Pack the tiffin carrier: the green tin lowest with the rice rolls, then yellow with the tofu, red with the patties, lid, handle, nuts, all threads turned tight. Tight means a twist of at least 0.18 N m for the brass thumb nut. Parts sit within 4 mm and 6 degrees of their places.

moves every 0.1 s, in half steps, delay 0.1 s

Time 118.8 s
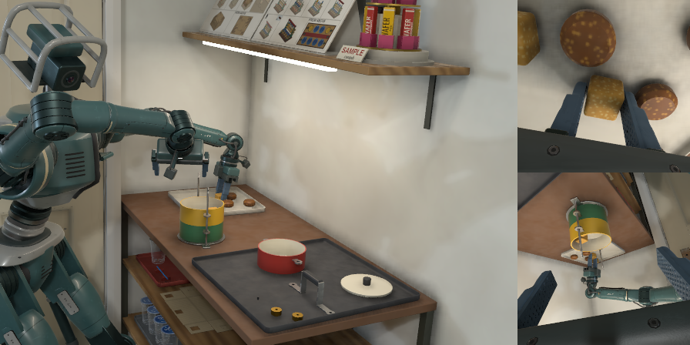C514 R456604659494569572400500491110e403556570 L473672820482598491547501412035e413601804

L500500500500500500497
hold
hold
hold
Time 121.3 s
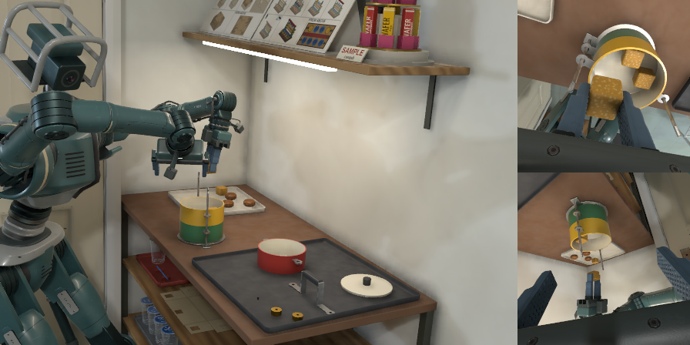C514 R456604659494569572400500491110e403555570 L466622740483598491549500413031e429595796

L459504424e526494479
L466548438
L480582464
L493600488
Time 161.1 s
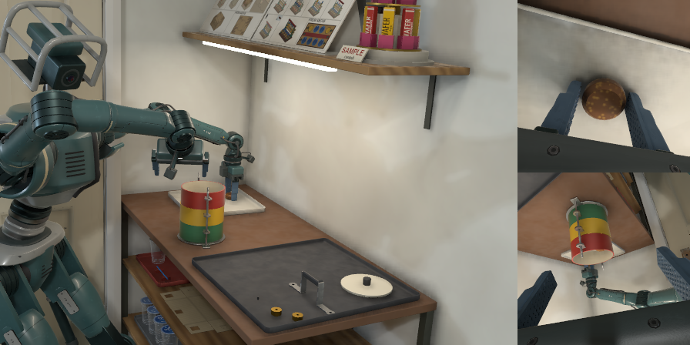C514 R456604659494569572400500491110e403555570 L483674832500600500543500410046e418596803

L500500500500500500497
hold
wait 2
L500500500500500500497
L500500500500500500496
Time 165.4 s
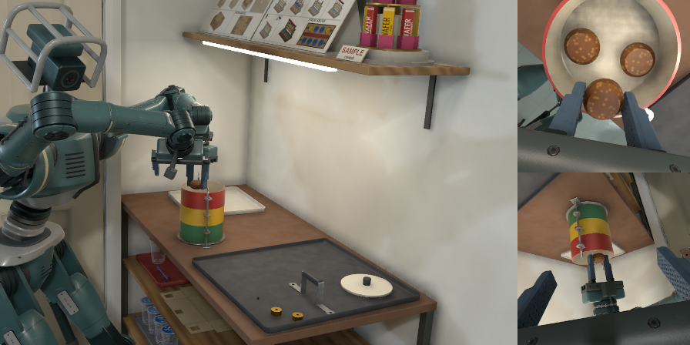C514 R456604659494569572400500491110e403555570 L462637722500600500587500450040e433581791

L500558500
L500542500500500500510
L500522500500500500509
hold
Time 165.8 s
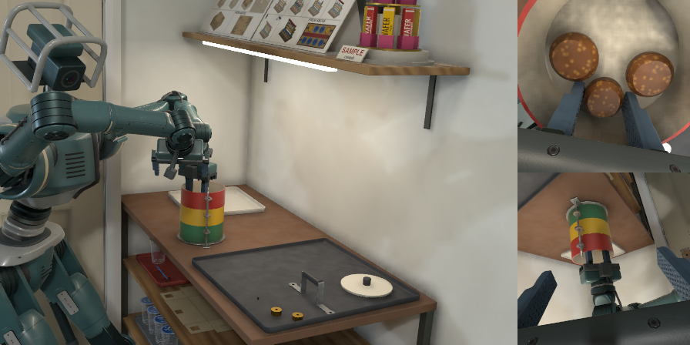C514 R456604659494569572400500491110e403555570 L462647722500600500587500450049e434584791

hold
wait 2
L500474500
L500448500e494478501
L500424498e494470499
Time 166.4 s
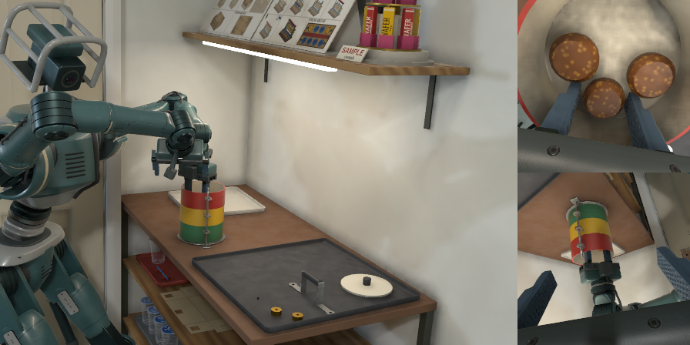C514 R456604659494569572400500491110e403556570 L462643722500600500587500450049e433582791

L502414492500502500500e499470494
L500416473500506500500e514462477
L500428451500510500500e528456460
L499448428500512500500e541456442
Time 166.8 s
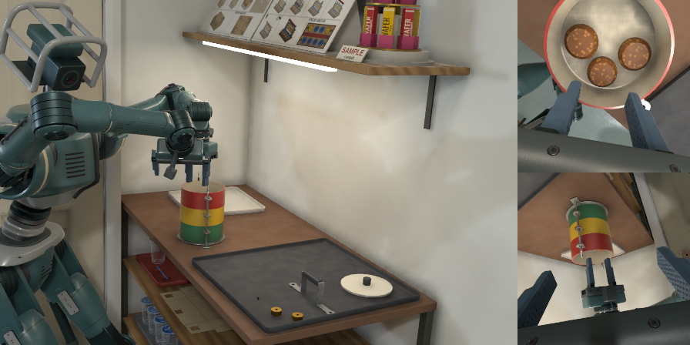C514 R456604659494569572400500491110e403555570 L461626718501600500585499447049e436574787

L498464415500514502500e548460429
L499476411500516502500e547466425
L500484418500516500500
L499508444
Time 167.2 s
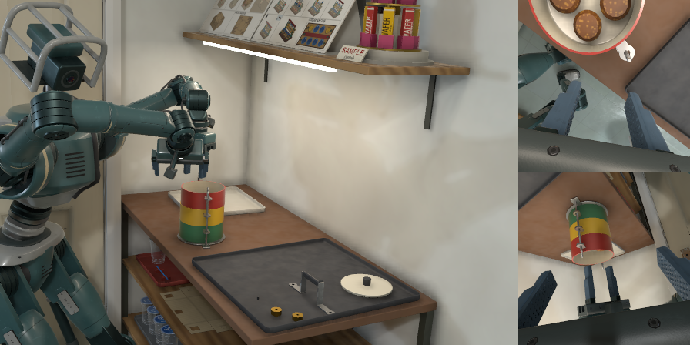C514 R456604659494569572400500491110e403555570 L461618700500600500579500438049e445567771

L498526473498504500500
L500524492498502500500
L500510498
hold
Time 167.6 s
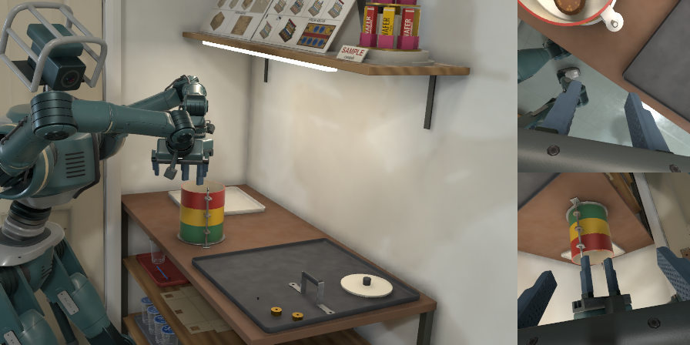C514 R456604659494569572400500491110e403555570 L461622694500600500577500436049e447568768

hold
hold
B501498505
B501496513
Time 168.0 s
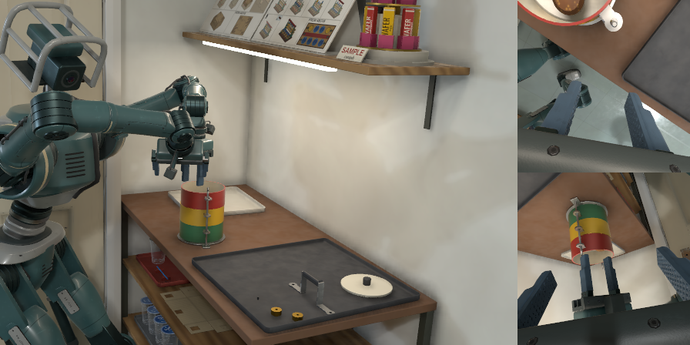C514 R456604659494569572400500491110e403555570 L461622694500600500577500436049e447568768

B502493523
B502490533
B503488542
B503486549
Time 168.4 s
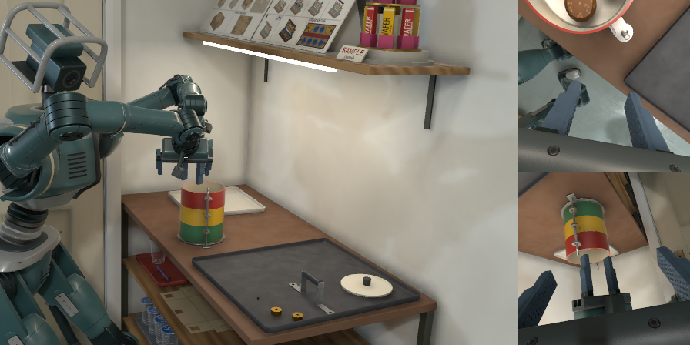C514 R458604664487569571402500482110e413555571 L459622700500600500582500443049e439568772

B504483557
B505481564
B506479570
B506479574
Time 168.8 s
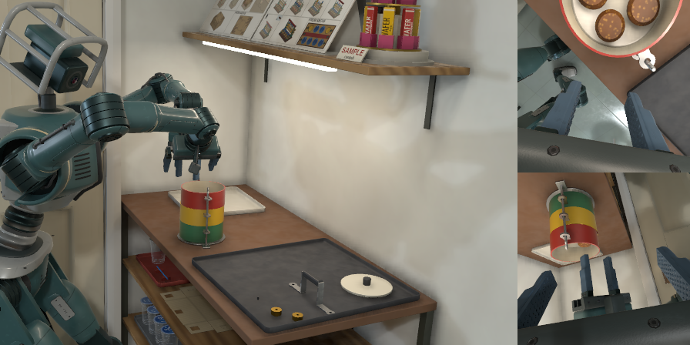C514 R460604674474569567407500463110e433555574 L454622710500600500592500460049e420568777

B506478577
B507477580
B507476582
B507476582
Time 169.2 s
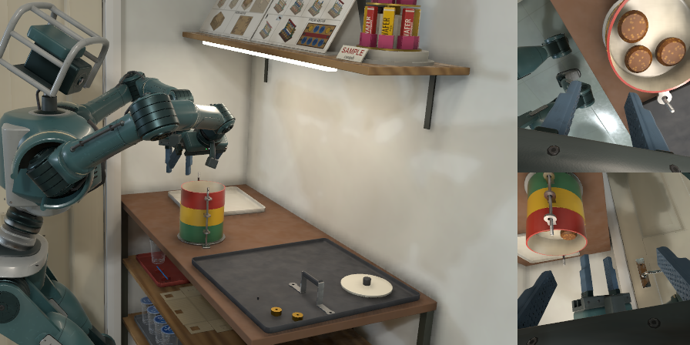C514 R459604688459569559418500443110e457555585 L445622721500600500598500483049e397568778

B506476581
B506477579
B506478576
B506479572
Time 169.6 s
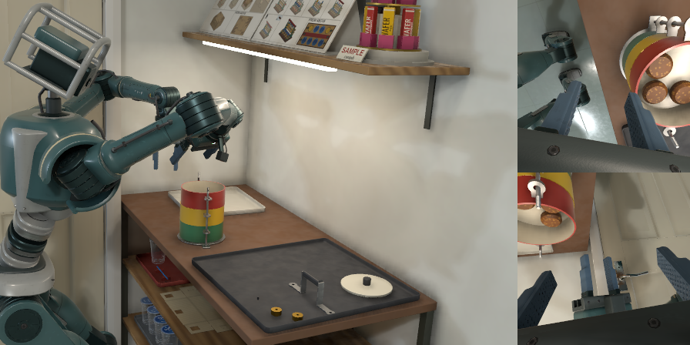C514 R455604701446569548434500425110e478555600 L434622730500600500600500506049e373568774

B505481565
B505483558
B504485550
B503488543
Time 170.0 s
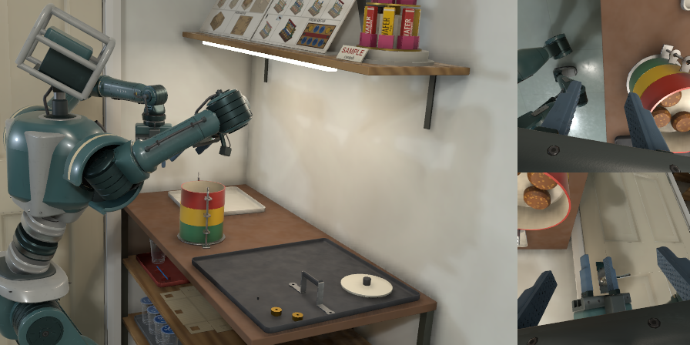C514 R450604710438569537448500414110e491555614 L424622734500600500597500524049e357568767

B502490535
B502493526
B501495516
hold
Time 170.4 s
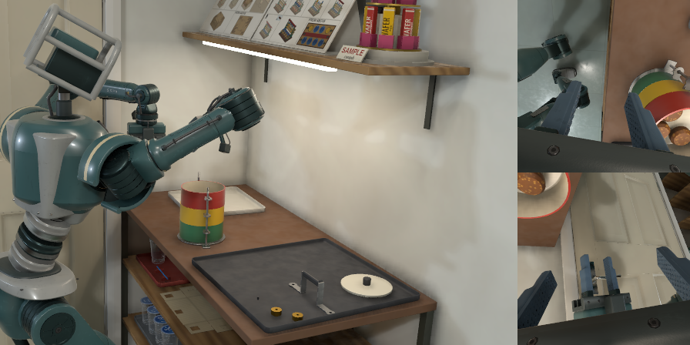C514 R448604714436569532456500410110e495555622 L420622736500600500595500532049e349568763

hold
hold
hold
R530506485500498492500 L518514521502508499504
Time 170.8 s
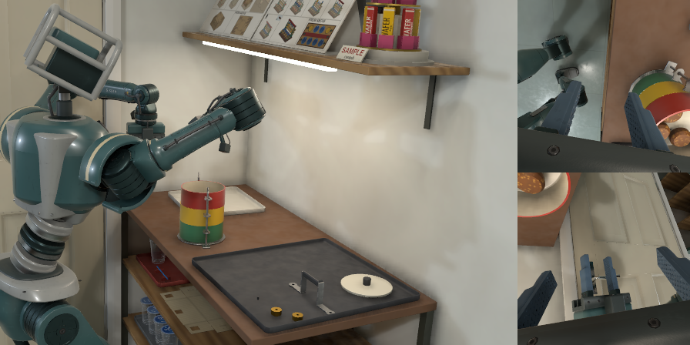C514 R448604713436569532456500410110e495555622 L420622736500600500595500532049e349568763

R563512470498496483500 L535528542504516499500
R590518460497496477500 L549540559506522499500
R602522453496494474500e506504458 L556544567507526498500
R607520450496492472500e508508459 L559548572509526498500
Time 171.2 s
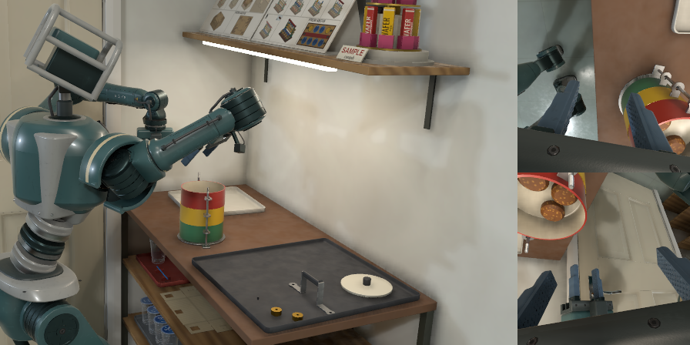C514 R465608705446579529459505409110e496555614 L429629747501600504598498517053e356572764

R607520450496492472500e505506462 L560548574509526498500
R607520450496494472500e502504466 L562548575509528498500
R607522448495494472500e501506469 L562548575509528498500
R605520449495492472500e502506474 L561548572511526498500
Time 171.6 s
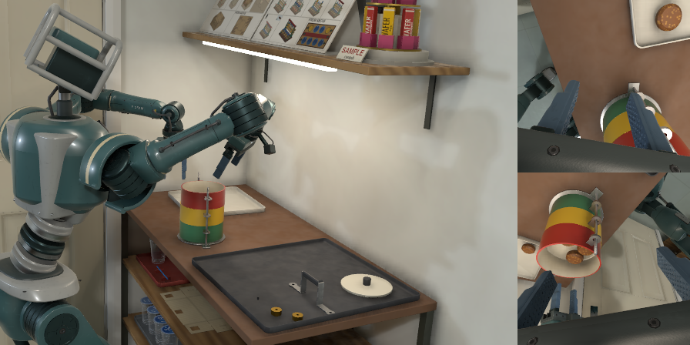C514 R488612694462589525465511407110e497557607 L442640763503600509600497497053e366578764

R607520450495490472500e501506478 L560548574511528498500
R607520450495492472500e503508480 L562548575511528498500
R607520450493492471500e502508482 L561548572510526500500
R607518450492492473500e503508486 L556548567510524500500
